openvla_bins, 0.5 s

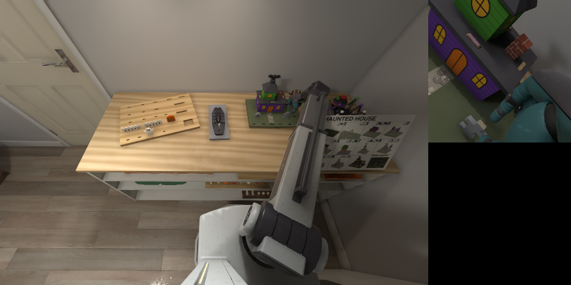R 461 -195 968, 7 63 77, -17 -76 63, 2, tips 21 30 122, 21 65 123, 5 29 74, -8 26 70, -18 29 63. Base. Head 0 57. Camera 800, 0 -54 -84

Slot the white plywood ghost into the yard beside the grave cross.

52 109 107 132 131 122 5 128 128 128 128 128 128 128 128 128 128 128 128 128 128 128 128 128 128 128 128
